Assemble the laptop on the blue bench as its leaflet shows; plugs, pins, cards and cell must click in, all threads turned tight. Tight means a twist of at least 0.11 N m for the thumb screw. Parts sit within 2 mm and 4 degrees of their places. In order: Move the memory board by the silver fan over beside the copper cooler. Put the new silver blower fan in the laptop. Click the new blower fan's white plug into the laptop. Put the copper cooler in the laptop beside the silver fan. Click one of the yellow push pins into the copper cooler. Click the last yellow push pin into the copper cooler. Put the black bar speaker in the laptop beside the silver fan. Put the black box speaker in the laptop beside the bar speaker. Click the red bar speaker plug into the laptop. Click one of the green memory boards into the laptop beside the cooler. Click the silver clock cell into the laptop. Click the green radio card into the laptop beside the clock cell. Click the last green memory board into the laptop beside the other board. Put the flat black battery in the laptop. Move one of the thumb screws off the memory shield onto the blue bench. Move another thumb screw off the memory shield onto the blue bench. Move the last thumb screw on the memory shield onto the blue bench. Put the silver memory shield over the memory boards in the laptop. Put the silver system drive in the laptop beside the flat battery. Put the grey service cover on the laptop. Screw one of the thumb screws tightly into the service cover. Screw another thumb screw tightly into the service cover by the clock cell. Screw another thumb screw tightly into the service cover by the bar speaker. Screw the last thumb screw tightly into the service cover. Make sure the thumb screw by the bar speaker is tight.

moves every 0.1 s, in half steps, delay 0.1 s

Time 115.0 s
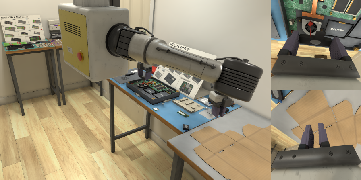C526 R599627456500600500597500523015e572553384 L520633578500600500555500416075e465548624

L489498500
L485500499
L480504499
L478506497
L480508497
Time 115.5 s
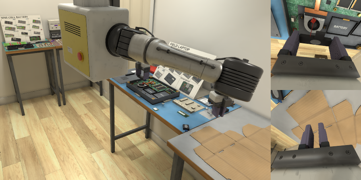C526 R599627456500600500597500523015e572553384 L517633578500600500555500416075e462548625

L480510497
L480512497
L480512497
L480512497
L480514497
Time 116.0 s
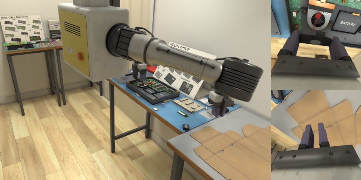C526 R599627456500600500597500523015e572553384 L511636577500600500555500416075e459550626

L480514499
L480512499
L482510498
L482508498
L484506497
